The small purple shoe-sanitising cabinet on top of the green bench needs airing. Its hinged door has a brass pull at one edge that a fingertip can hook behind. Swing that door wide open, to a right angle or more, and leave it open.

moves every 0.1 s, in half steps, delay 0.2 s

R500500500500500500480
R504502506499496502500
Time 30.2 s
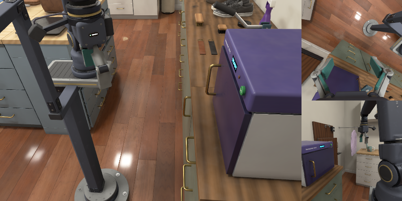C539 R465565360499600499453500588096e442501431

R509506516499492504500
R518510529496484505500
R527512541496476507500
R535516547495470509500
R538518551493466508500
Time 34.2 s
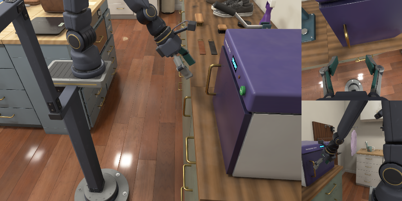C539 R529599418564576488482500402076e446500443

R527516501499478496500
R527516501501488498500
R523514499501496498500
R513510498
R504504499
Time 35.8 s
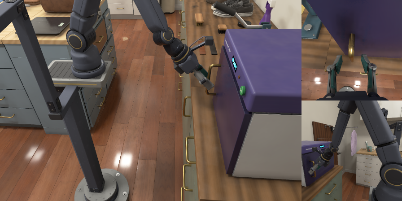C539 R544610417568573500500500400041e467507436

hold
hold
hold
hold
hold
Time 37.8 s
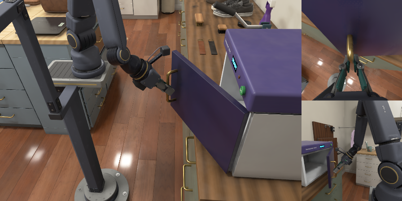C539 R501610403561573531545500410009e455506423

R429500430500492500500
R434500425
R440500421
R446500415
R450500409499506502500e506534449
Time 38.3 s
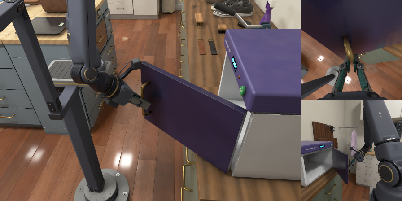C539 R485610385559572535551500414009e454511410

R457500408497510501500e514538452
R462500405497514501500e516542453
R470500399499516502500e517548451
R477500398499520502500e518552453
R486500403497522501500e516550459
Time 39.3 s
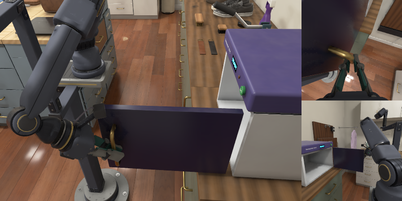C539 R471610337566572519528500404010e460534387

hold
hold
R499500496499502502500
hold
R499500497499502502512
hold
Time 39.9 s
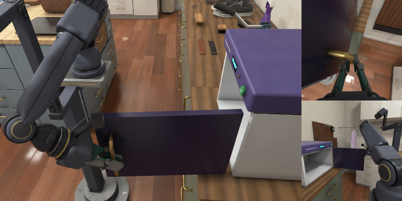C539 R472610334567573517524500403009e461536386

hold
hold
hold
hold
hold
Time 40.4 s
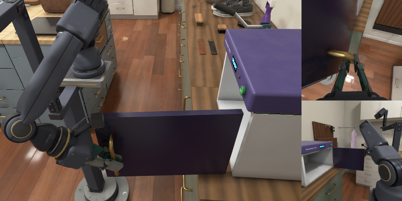C539 R471610334566573516524500403016e461536386

hold
R499500497
R491498497
R479496495
R461490491e485508489
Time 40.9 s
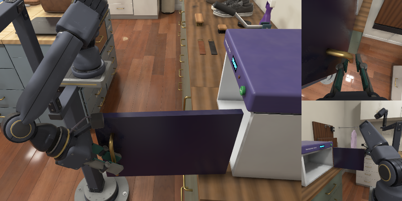C539 R471610334566573516524500403022e460536386

R448486487e487518483
R442486485e479518480
R444486485e477518482
R454490491e484518484
R472494495e493514489
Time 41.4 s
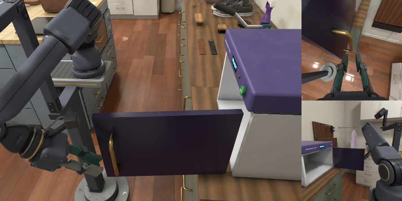C539 R456606330566573516524500403022e455540381

R489498496
hold
R500500500
hold
R498498499500500500540
R491496497500500500540
R480496496500500500540
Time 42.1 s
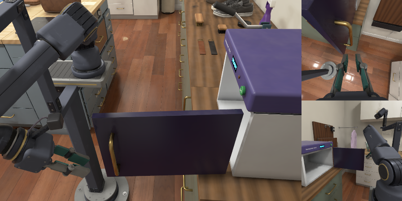C539 R453606329566573516524500403022e454542380

R466492493500500500540e492522487
R459490490500500500540e501546477
R466492493500500500540e503546480
R480496496500500500540e503532486
R491498497500500500540e502516494
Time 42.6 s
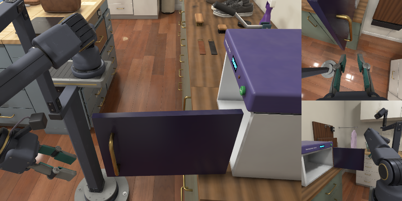C539 R444603327566573516524500403045e453549376

R498500499500500500540
R500500500500500500538
hold
hold
hold
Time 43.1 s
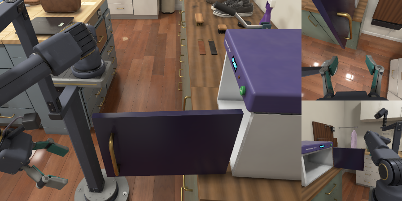C539 R444603327566573516524500403089e453551375

hold
hold
hold
hold
hold
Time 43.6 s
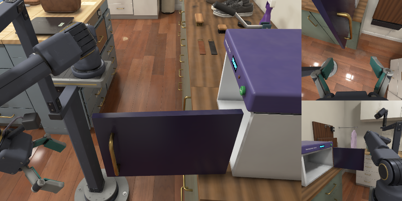C539 R444603327566573516524500403096e453551375

hold
hold
hold
hold
hold
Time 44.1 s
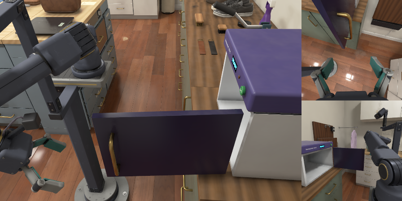C539 R444603327566573516524500403096e453551375

done
